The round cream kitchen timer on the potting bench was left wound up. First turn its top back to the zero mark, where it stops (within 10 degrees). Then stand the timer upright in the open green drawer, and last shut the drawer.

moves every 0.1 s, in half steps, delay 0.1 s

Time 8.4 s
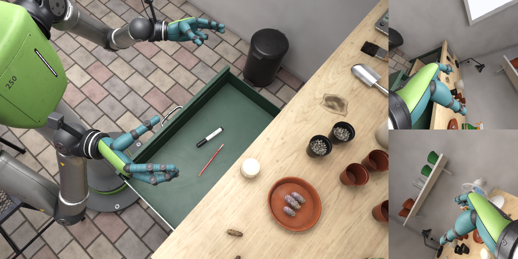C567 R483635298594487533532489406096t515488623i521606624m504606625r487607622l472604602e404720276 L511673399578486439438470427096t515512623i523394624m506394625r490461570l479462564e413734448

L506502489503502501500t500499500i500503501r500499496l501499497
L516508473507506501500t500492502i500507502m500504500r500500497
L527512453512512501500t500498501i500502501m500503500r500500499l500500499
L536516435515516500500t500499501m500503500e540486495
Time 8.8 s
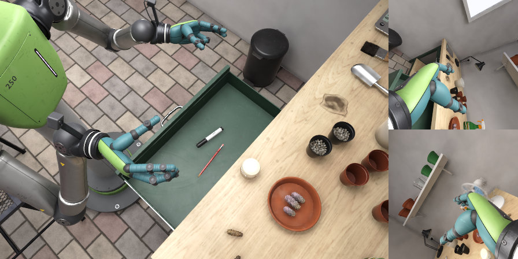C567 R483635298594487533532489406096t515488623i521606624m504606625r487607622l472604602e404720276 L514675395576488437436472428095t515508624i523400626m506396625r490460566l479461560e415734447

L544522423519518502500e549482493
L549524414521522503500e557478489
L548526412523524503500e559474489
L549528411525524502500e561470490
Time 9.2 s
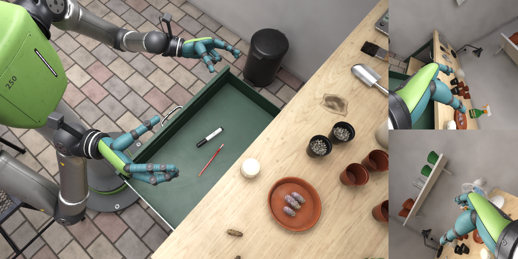C567 R483635298594487533532489406096t515488623i521606624m504606625r487607622l472604602e404720276 L523680377566499425426481435096t515509624i523398626m506398625r490460566l478461560e425730445

L549528411528526503500
L548528412528526503500
L545530416528526503500
L542530419528526503500
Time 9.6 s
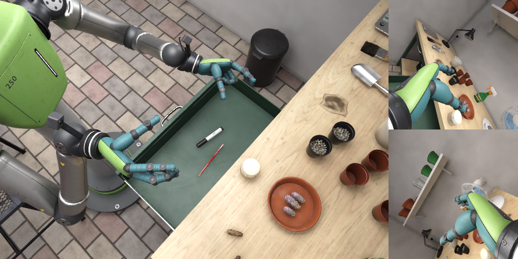C567 R483635298594487533532489406096t515488623i521606624m504606625r487607622l472604602e404719276 L532687357551516415415492448096t515509624i523398626m506398625r490460566l478461560e438723441

L538530425526526504500e560450486
L536532426528528503500
L535532431528528503500
L530530436528526503500
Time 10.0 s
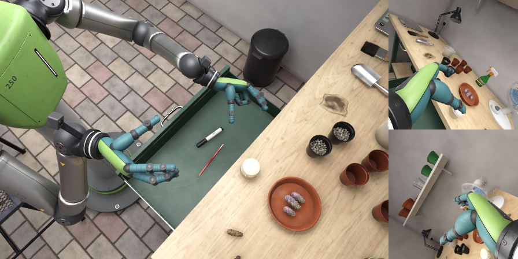C567 R483635298594487533532489406096t515488623i521606624m504606625r487607622l472604602e404719276 L540694341533534412406500465095t515509624i523398626m506398625r490460566l478461560e451713437

L525530440528526503500
L522532443528526503500
L521532451528526503500
L519532454528526503500
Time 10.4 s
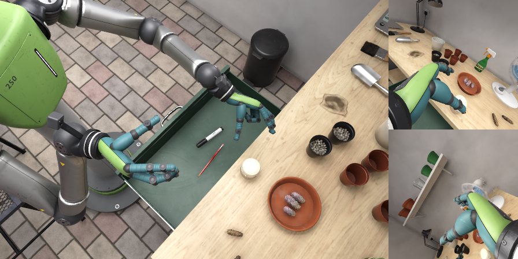C567 R483635298594487533532489406096t515488623i521606624m504606625r487607622l472604602e404719276 L545702328515552416401503484095t515509624i523398626m506398625r490460566l478461560e461703431

L514530458526526504500
L511532462526526504500
L509530467525524502500
L505526473523522503500
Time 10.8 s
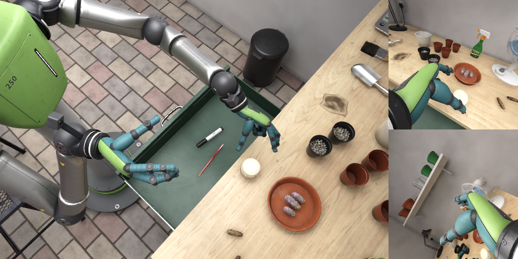C567 R483635298594487533532489406096t515488623i521606624m504606625r487607622l472604602e404720276 L547710320498568426400502504095t515509624i523398626m506398625r490460566l478461560e467693422

L502520481519516502500
L501514488513512500500
L499510494
L500504500503502501500
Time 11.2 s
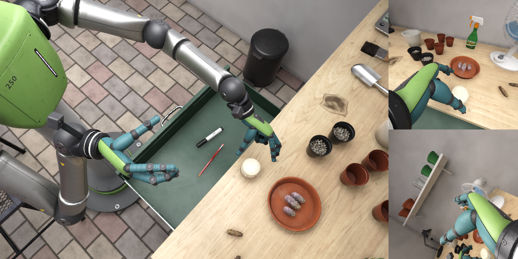C567 R483635298594487533532489406096t515488623i521606624m504606625r487607622l472604602e404720276 L547714316490576436401500516095t515509624i523398626m506398625r490460566l478461560e469687414

hold
hold
L499504498i500499500
L497518493t500494501i500505500m500506500
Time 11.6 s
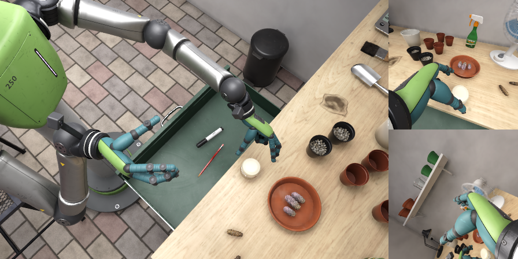C567 R483635298594487533532489406096t515488623i521606624m504606625r487607622l472604602e404720276 L547714316489576437401500516096t515509624i523398626m506398625r490460566l478461560e469687413

L496534486t500488501i500510500m500512500
L495544485t500490500m500505500
L494548483i501504498m500505500
L495542485t500502500i500496500m500505500
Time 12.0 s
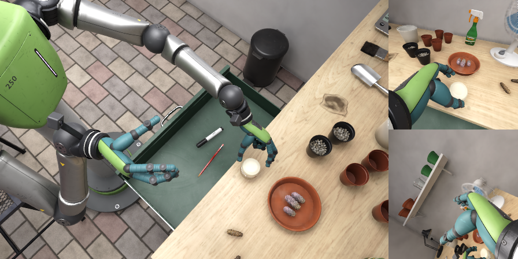C567 R483635298594487533532489406096t515488623i521606624m504606625r487607622l472604602e404720276 L546722314489576436401500516074t515497625i523408626m506406625r490460566l478461560e468690411

L496532486t500486500i500506500m500511499r500500498l501499498
L498518492t500497500i500501500m501500500r500499500l501500500
L499512494t500488499i500506500m500503500r500500499l500500499
Lt500507499i500498499m500495500r500500501l500500501
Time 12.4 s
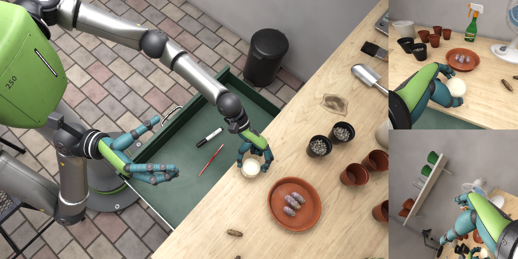C567 R483635298594487533532489406096t515488623i521606624m504606625r487607622l472604602e404720276 L545728311489576436401500516065t515491625i524410626m506412625r490460565l479461559e467692408

Lm500497500l500500501
Lt500509499
Lt500503500
Lt500497500i500504500m500503500
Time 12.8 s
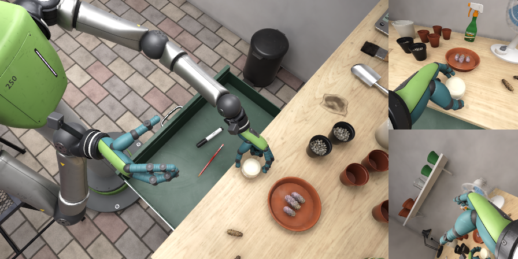C567 R483635298594487533532489406096t515488623i521606624m504606625r487607622l472604602e404720276 L545728311489576436401500516073t515497624i523409625m506409625r490460566l479461560e466692407

Lt500494500i500506500m500505500
Li500506500m500505500
Lt500495500i500506500m500505500
Lt500495500i500506500m500505500
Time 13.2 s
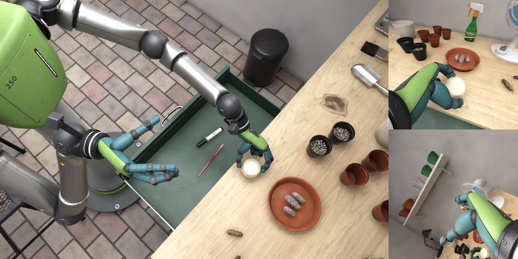C567 R483635298594487533532489406096t515488623i521606624m504606625r487607622l472604602e404720276 L545728311489576436401500516061t515492624i523416625m506415625r490460566l479461560e466692407

Lt500495500i500501500m500505500
Lt500495500i500503500m500502500
Lt501481498i499509499m500508498r500500498l500500498
Lt502468494i499516498m500515497r500500497l501500497
Lt503464492i499518498m500517496r500500497
Lt503463491i498520497m500519495r500500497l501499497
Lr500500497
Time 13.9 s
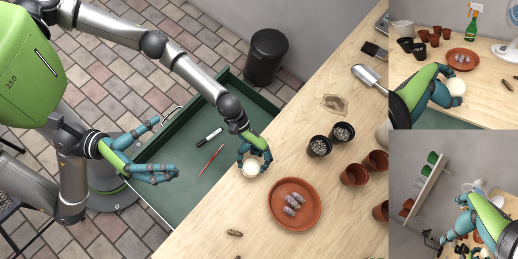C567 R483635298594487533532489406096t515488623i521606624m504606625r487607622l472604602e404720276 L545728311489576436401500516054t515488624i524420625m506418625r490460563l479461557e466692407

Li498519497r500500497l500500498
Lr500500497l500500498
hold
R500504500t500502501i500498501m500497500r500497500l500498501 L500498500r500499497l500499498
R503520501500496500500t500504501m500499500r500496500l500497502 L498488501500502500500
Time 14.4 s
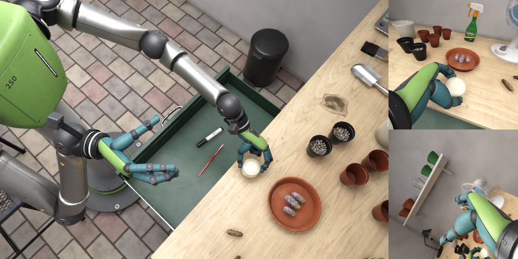C567 R483635298594487533532489406096t515488623i521606624m504606625r487607622l472604602e404720276 L545728311489576436401500516054t515488624i524420625m507418625r490460559l479460553e466692407

R507540501500490500500t500515503i500493502m500496500l500498501 L498474501500506500500e509484509
R510562502501484502500t500501501i500498501m500498500 L494456501499512498500r500499499l500499499
R512580503501478502500m500498500e422534474 L489446505500518500500
R513592505501474502500e412530466 L483442510500522500500
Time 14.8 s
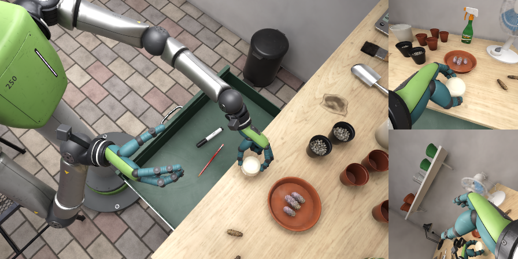C567 R485645299590488541540490409091t515496625i521601626m504603625r488603622l472601604e396724275 L544722311486576437403500523054t515488624i524420625m506418625r490459557l478459552e468690409

R516600506501470502500e411522464 L475442513500524500500r499499499
R518602510502468504500e418510461 L464446517500524500500
R518602510500468504500e431496455 L457450522500524500500
R517598514499466503500e445484448 L454456524500524500500
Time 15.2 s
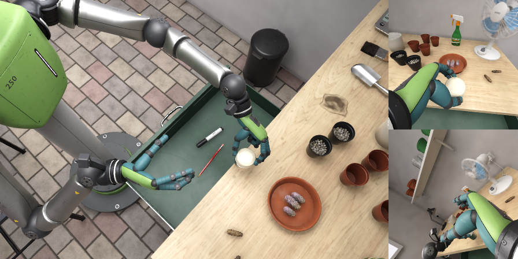C567 R488667302579489560560492420095t515492624i521602626m504602625r488603622l472602604e377729267 L537710315475577441408500539054t515488624i524420625m506418625r490458556l478458551e470686414

R518592516501464502500 L449462523500522500500
R518584516502464504500 L445468525500522500500
R516576517500464504500 L443472529501520502500
R515568519500462504500 L443476529501518502500
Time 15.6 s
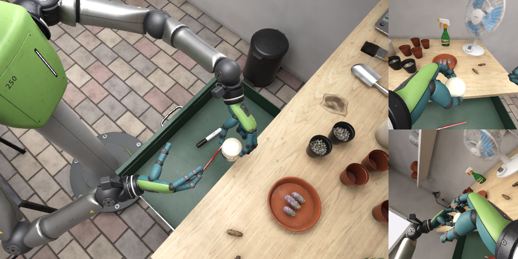C567 R491687306560490579579494439095t515492624i521602626m504602625r487603622l472602604e369724256 L526702320466577446416501554054t515488624i524420625m506418625r490458556l478458551e469686423

R514560522499462503500 L441478529500518500500
R514550522499464503500 L441480529500516500500
R513544523500464504500 L439482530499516503500
R511536524500464504500 L439484530499516503500e489500543
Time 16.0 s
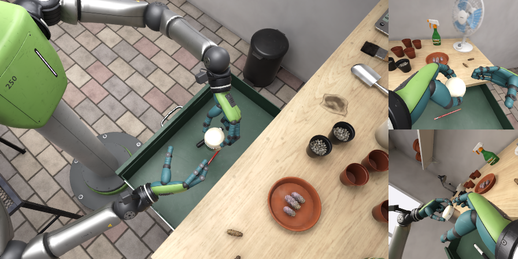C567 R493700311537491593593496463095t515492624i521602626m504602625r487603622l472602604e375708243 L512698327460577451423500564054t515488624i524420625m506418625r490458556l478458551e468687433

R512526525499464503500 L440486528500514500500e489498543
R509518524499468503500 L447490524500512500500t504463491m499519496r500499500
R506512523499472503500 L455492523500510500500
R504506518499480503500 L466494518500508500500
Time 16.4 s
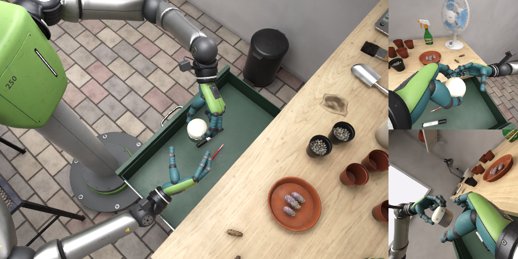C567 R494706316513491599599499487095t515492624i521602626m504602625r487603622l472602604e388693239 L500695333455577455429500571054t515488624i524420625m506418625r490457556l478458551e465688442

R502502514499486503500 L475496512501506502500
R501500506501492502500 L486498504
hold
hold
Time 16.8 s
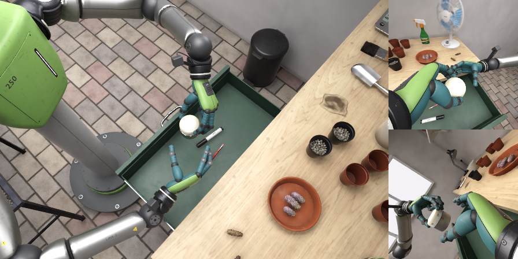C567 R494706318504491600600500496095t515492624i521602625m504602625r487603622l472602604e394689240 L495695335453577456432500573054t516488624i524420625m505418625r490457556l478458551e464688445

hold
R500500520t500507500i500495500m500494500r500495500l500499501
R500498539t500511500i500489500m500489500r500489500l500495503
R502496552t500506501i500498500m500499500r500494500
R501496550t500519501i500492501m500495500r500494500l501493503
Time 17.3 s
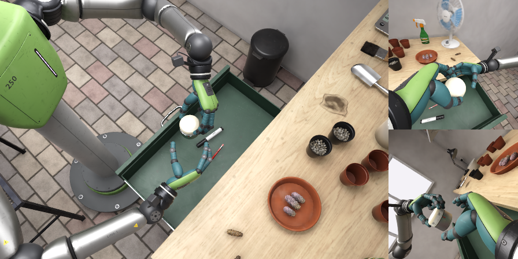C567 R494706322504491600600500496082t515498624i521595626m504596625r488597622l472600605e395690241 L496695335453577456432500573054t516488624i524420625m505418625r490457556l478458551e464688445

R500498544t500502500i500497500m500496500r500497500l500499500
R501498535t500499499i500499499l500498501
R501498522i500501499l500498501
R501498513t500510500i500497500m500497500
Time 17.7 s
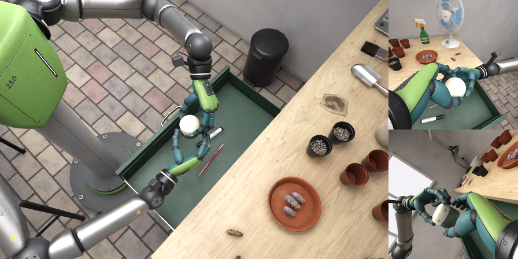C567 R495705332504491600600500496071t515506625i521591626m504591625r488591622l472595607e398693244 L496695335453577456432500573054t516488624i524420625m505418625r490457556l478458551e464688445

Rt500499500i500499500m500499500
hold
R500500500t500493500m500501500
Rt500497500
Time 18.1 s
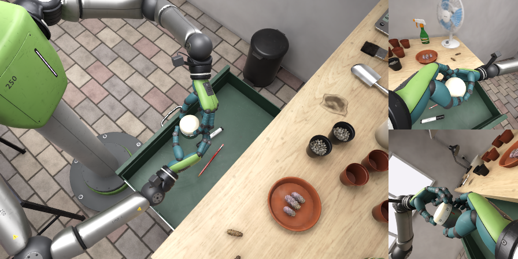C567 R495705334504491600600500496070t515505625i521590626m504590625r488591622l472593608e399693245 L496695335453577456432500573054t516488624i524420625m505418625r490457556l478458551e464688445

Rt500502500i500498500m500497500r500497500l500498501
Ri500496500m500495500r500495500l500496501
Ri500496500m500495500r500495500l500495501
Rt500503500i500496500m500495500r500495500l500495500
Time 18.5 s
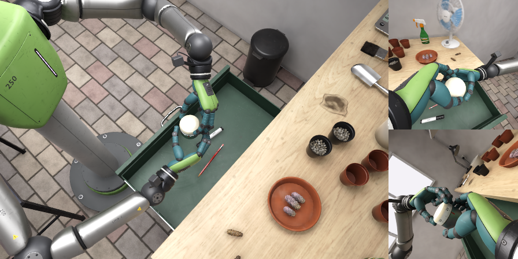C567 R495705334504491600600500496068t515505625i521588626m504587625r488588622l473589609e399694245 L496695335453577456432500573054t516488624i524420625m505418625r490457556l478458551e464688445

Ri500496500m500495500r500495500l500495500 Lt502463490m501518495
Rt500503500i500496500m500495500r500495500l500495500
Rt500503500i500495500m500495500r500495500l500495500
Rt500503500i500495500m500501500r500495500l500495500
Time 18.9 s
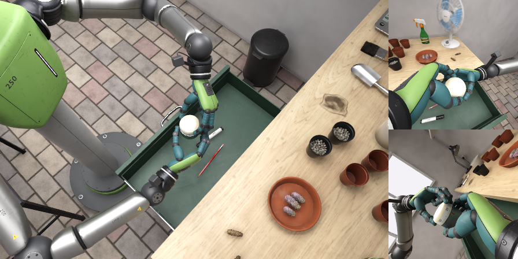C567 R495705334504491600600500496060t515507625i521583626m504582626r488581622l473582609e399694245 L496695335453577456432500573053t516488624i524420625m506418625r490457556l478458551e464688445

Rt500499500i500499500m500501500r500495500l500495500
Rt501512499i500495499m500496499r500497500l500499500
Rt502526496i500487498m500491498
Rt502536493i499481497m500489498
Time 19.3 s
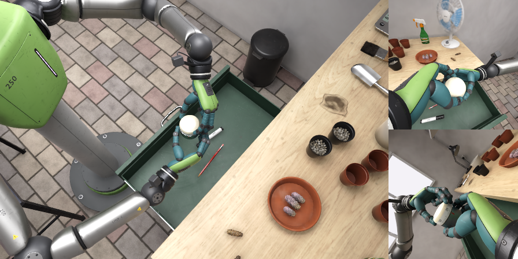C567 R495705334504491600600500496056t515510624i521581625m504582625r488576622l472578609e399694245 L496695335453577456432500573053t515488624i524420625m506418625r490457556l478458551e464688445

Rm500489498
Rt503536492i499478496m500485497r500497500l500497500
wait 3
R497500499500504500500 L499498503499494498500
R497500499500510500500 L499498503499484498500
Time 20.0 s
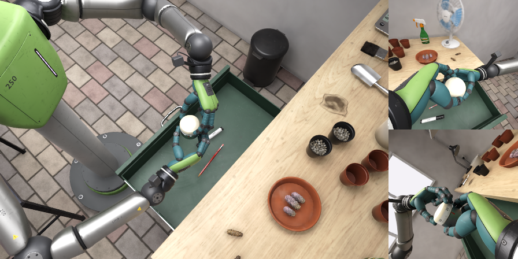C567 R495705334504491600600500496055t515511625i521581625m504581625r488573622l472575609e399694245 L496695335453577456432500573053t515488624i524420625m506418625r490457556l478458551e464688445

R496500500500516500500 L497500503500474500500
R496500500500520500500 L497500503500468500500
R496500500500522500500 L497498503500466500500
R496500500500522500500 L497498503500464500500
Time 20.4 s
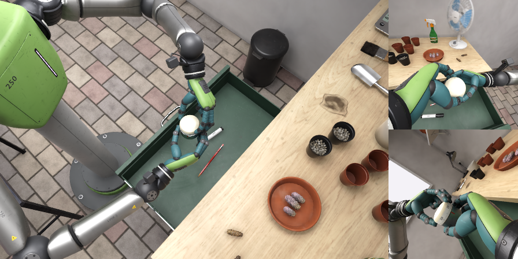C567 R495705334514491599599500486055t515511625i520581625m504581625r488573622l472575609e393700246 L495695335461577449420500560053t515487624i525420625m507418625r490457556l478458551e463688449

R496502500501522502500 L497500503500464500500t504463491i497519497m500519495
R496502500501522502500 L497500503500464500500
R496502500500522500500 L496498502500464500500
R495502498500522500500 L496498502500464500500e502502495
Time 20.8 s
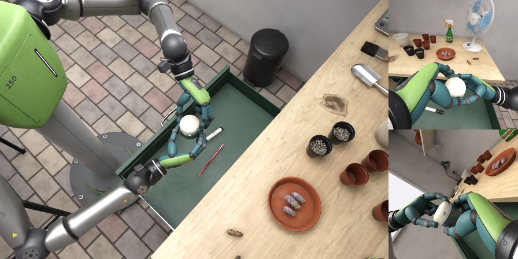C567 R494705334530492595595500470055t515511625i520581625m504581625r488573622l472575609e385713252 L495695336476577441407500537054t515488624i524420625m507418626r490457556l478458551e461689451

R495502498502522499500 L496498502500464500500
R497502499502522499500 L496496502499464498500
R497502499501524502500t501536491e467556568 L496498502500464500500
R496502500501524502500 L496498502500464500500
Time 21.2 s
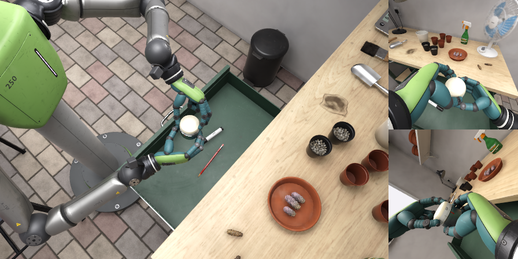C567 R494705334544491589589499455055t516511625i521581625m504581625r488573622l472575609e378727264 L495695336493576436401500512054t515488624i524420625m507418626r490457556l478458551e462691448

R496504500500522500500 L496498502502464499500
R496504500500522500500 L495496503502464499500
R497504499501520502500 L497496503500470500500t505463491
R498504501503514501500 L497496503500478500500
